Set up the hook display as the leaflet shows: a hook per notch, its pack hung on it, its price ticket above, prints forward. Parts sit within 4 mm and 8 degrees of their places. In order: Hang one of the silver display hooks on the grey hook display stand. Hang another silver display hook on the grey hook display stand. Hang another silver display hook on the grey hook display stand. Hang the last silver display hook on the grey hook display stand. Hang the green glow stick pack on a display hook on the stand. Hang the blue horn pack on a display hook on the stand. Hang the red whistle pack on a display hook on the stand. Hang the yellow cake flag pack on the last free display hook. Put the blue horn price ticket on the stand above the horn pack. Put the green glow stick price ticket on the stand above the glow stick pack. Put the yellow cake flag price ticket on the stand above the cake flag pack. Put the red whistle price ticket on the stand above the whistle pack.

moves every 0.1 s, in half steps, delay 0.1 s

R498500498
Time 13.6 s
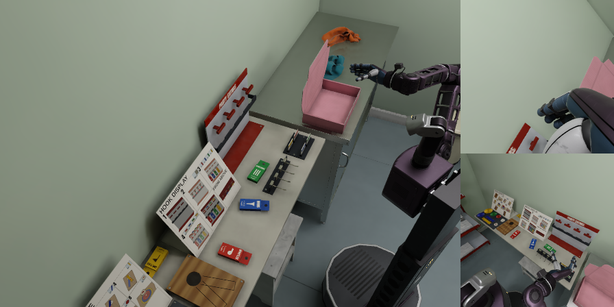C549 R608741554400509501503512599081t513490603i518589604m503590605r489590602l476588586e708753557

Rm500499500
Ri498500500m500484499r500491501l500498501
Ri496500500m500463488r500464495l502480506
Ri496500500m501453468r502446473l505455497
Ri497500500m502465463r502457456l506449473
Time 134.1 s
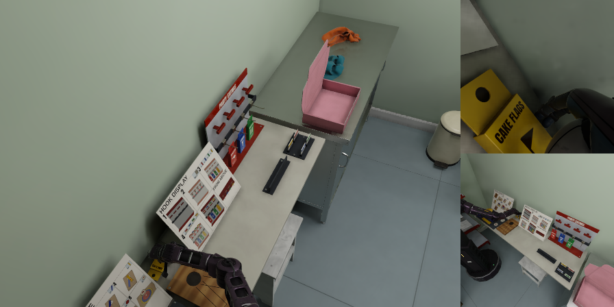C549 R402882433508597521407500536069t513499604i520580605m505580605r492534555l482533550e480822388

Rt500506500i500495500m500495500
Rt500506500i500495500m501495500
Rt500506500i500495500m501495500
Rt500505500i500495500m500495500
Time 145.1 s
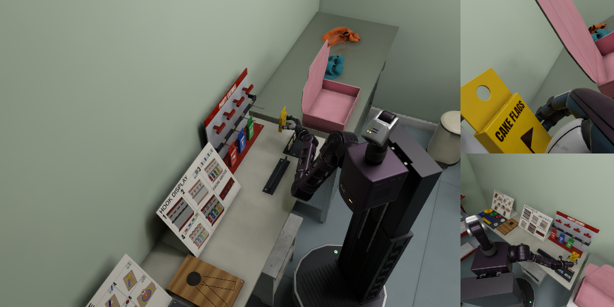C549 R547851602413522544546500589050t513509604i520572605m505572605r491536547l481536542e558853497

hold
hold
R485502507
R469508518
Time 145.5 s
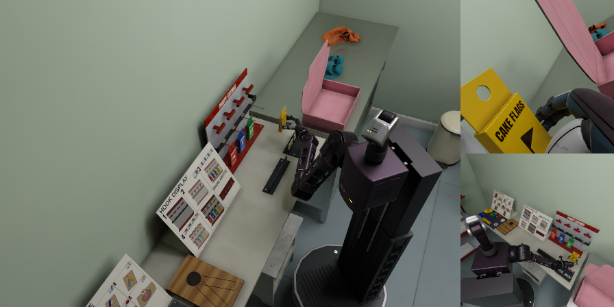C549 R547851602413523544546500589050t513509604i520572605m505572605r491536547l481536542e558853497

R450512528
R443514531
R441514534
R447514531
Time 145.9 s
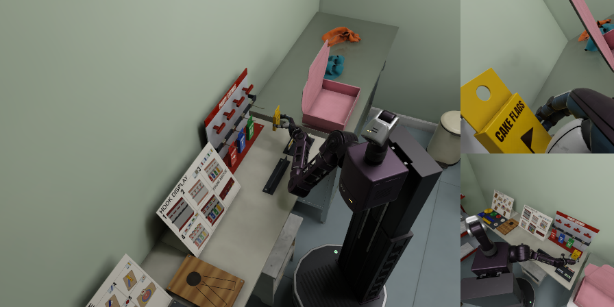C549 R538854608413522544546500589050t513509604i520572605m505572605r491536547l481536542e554851501

R458510523
R470506516
R485502507
hold
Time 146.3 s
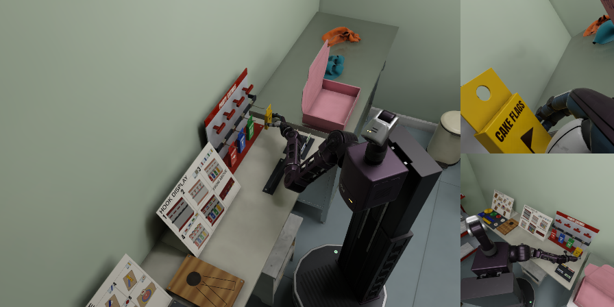C549 R528856613413522544546500589050t513509604i520572605m505572605r491536547l481536542e551849506

hold
hold
hold
R488498502502500498500
R475496507
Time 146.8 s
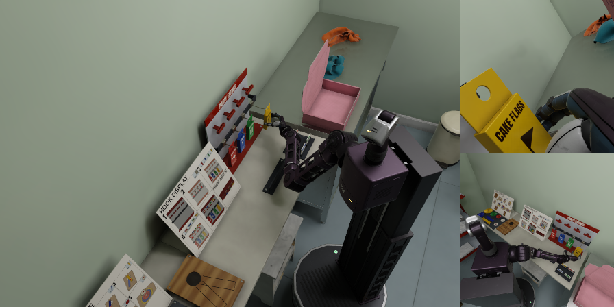C549 R528857614413523545546500589050t513509604i520572605m505572605r491536547l481536542e551849506

R468498512
R468502514500500498500
R472502512
R476502511
